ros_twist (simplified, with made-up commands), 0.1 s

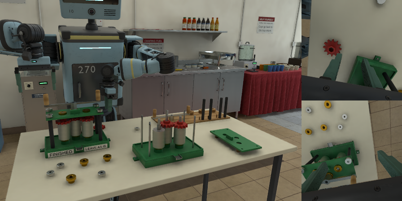R 442 -303 328, 0 0 -100, -1 -100 0, 110. L 211 33 139, 0 -4 -100, 100 5 0, 44. Base. Camera 1473 -271 540, -88 39 -27, 40 91 1

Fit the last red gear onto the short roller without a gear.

right_twist: {linear: {x: 0.000, y: 0.000, z: 0.000}, angular: {x: 0.00, y: 0.00, z: 0.00}}
right_gripper: {position: 0.110}
left_twist: {linear: {x: -0.150, y: -0.094, z: -0.135}, angular: {x: 0.09, y: 0.01, z: 0.15}}
left_gripper: {position: 0.044}
cmd_vel: {linear: {x: 0.000, y: 0.000}, angular: {z: 0.00}}
